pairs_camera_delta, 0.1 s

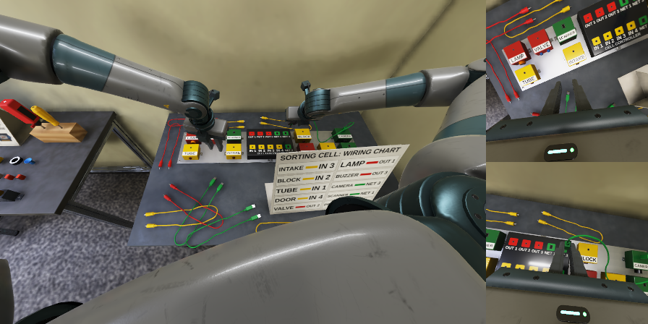R 228 -186 754, 0 -3 100, 100 -2 0, 13. L -106 -59 638, 5 35 94, 97 20 -13, 28. Base. Head -19 58. Camera 1485, 0 -52 -85

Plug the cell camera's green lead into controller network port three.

R: position x=-11 y=+10 z=+26 rotation rx=+2.3 ry=-0.2 rz=+0.3 grip=-13 | L: position x=+0 y=+0 z=+0 | base forward=+0 left=+0 turn_left=+0.0
